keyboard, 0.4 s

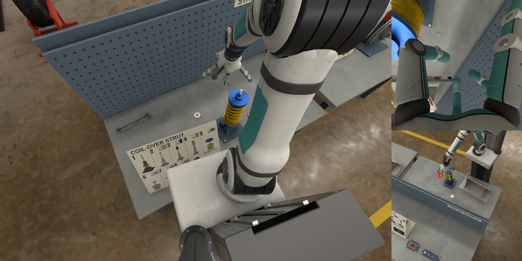R 139 619 608, 1 94 33, 7 -33 94, 50, tips 0 -33 135, 109 -35 133, 19 27 134, -19 27 134, -113 -37 129. Base. Head -19 64. Camera 982, 0 90 44, 100 0 0

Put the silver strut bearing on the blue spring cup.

> a40 f74 w29 i7 q6 x2 thumb 0 0 -3 index 1 0 -1 middle 1 -1 0 ring 0 1 -2 little 1 0 0
